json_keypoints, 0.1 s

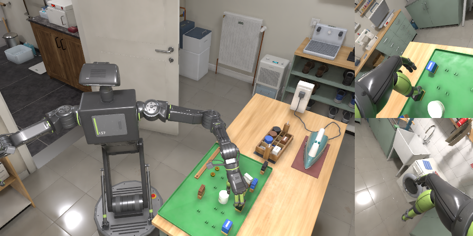R 521 -397 350, 0 0 -100, 99 -16 0, 96, tips 15 -12 123, 21 106 124, 4 106 125, -13 107 122, -28 104 102. L 513 551 160, 0 0 -100, -96 -27 -1, 51, tips 15 -13 125, 24 -80 125, 6 -80 125, -10 -40 66, -21 -39 59. Base. Camera 1223 204 1256, -76 10 -64, 13 99 0
{"right": {"points": [520.6, -396.9, 469.7, 463.5, -387.6, 349.6, 578.0, -406.6, 349.8], "thumb": [15.0, -12.0, 123.1], "index": [21.1, 105.6, 124.2], "middle": [4.0, 106.3, 125.3], "ring": [-12.5, 106.7, 121.6], "little": [-28.1, 104.4, 102.2]}, "left": {"points": [512.6, 550.1, 280.3, 478.6, 541.2, 160.1, 547.5, 560.2, 160.4], "thumb": [14.7, -13.4, 124.6], "index": [23.9, -79.8, 125.4], "middle": [6.5, -80.0, 125.2], "ring": [-9.9, -40.0, 66.1], "little": [-21.3, -38.8, 59.5]}, "base": [0.0, 0.0, 0.000]}

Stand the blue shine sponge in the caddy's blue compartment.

{"right": {"points": [520.5, -396.5, 470.0, 463.4, -387.2, 349.9, 577.8, -406.3, 350.1], "thumb": [14.9, -12.0, 123.1]}, "left": {"points": [519.0, 547.4, 274.8, 488.7, 537.7, 154.7, 550.1, 558.1, 155.0], "thumb": [14.7, -18.4, 124.6], "index": [23.9, -74.9, 125.4], "middle": [6.5, -75.0, 125.2], "ring": [-9.9, -40.1, 65.9], "little": [-20.9, -38.9, 59.3]}, "base": [0.0, 0.1, 0.000]}
